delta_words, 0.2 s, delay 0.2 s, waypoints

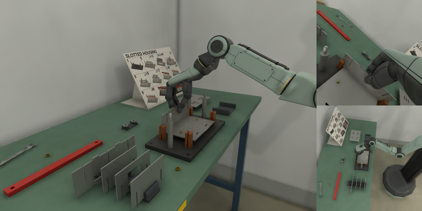R 67 290 790, -6 100 3, -92 -7 39, 0, tips 20 49 148, 27 67 150, 5 64 149, -16 61 145. Base. Camera 390, -1 33 94, 100 2 0

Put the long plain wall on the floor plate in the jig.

R right 1 up 1 open 5t500495500i500505500m500504500r500504500 B500500501
